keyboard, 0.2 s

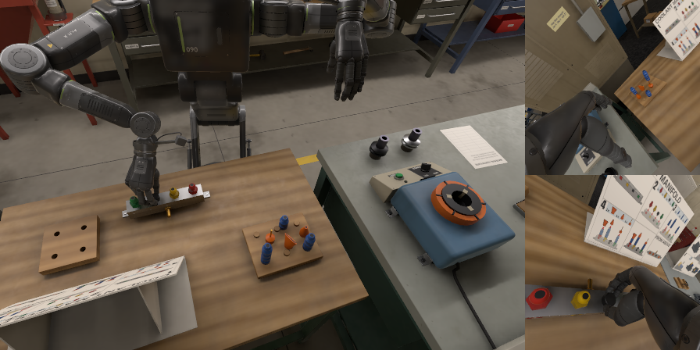R -289 741 494, 1 100 0, -15 0 -99, 18, tips 15 31 124, 24 65 125, 6 64 125, -10 40 61, -21 39 54. L 210 417 648, 0 100 0, -7 0 100, 96, tips 15 12 123, 21 -106 124, 4 -106 125, -13 -107 122, -28 -104 102. Base. Camera 1640, 4 78 62, 100 -6 0

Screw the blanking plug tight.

R> d1 e23 x15 thumb 0 -3 2 index 0 2 2 middle 1 2 1 ring 0 0 -1 little 0 1 -1
